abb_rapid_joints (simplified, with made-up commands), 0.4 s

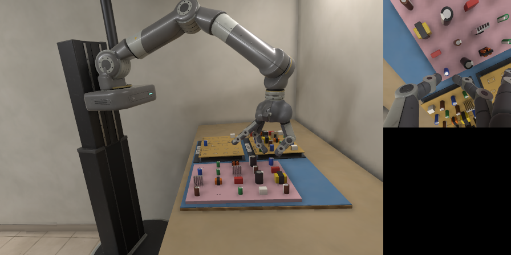R joints -14 63 -29 72 15 66 153, 714 -25 83, -6 2 -100, -97 22 7, 23, tips 0 -25 176, 30 125 157, 0 22 178, -30 125 157. Torso joints 901. Base. Camera 780 -785 381, -42 87 -26, 91 40 -10
MoveAbsJ [-14.4,63.1,-29.1,72.4,14.6,66.3,153.4], v10, fine, tool0;
g_MoveTo 23.5;
Set_thumb [0.0,-24.6,175.6];
Set_index [30.3,124.6,157.2];
Set_middle [0.0,22.2,177.8];
Set_ring [-30.3,124.6,157.1];
Set_torso [901.1];
Set_base [0.0,0.0,0.0];

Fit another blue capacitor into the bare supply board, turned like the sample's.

MoveAbsJ [-13.9,65.6,-28.5,71.7,16.2,64.1,153.7], v80, fine, tool0;
g_MoveTo 16.0;
Set_thumb [0.0,-20.6,175.6];
Set_index [30.3,123.9,157.6];
Set_middle [0.0,18.2,177.8];
Set_ring [-30.3,123.9,157.6];
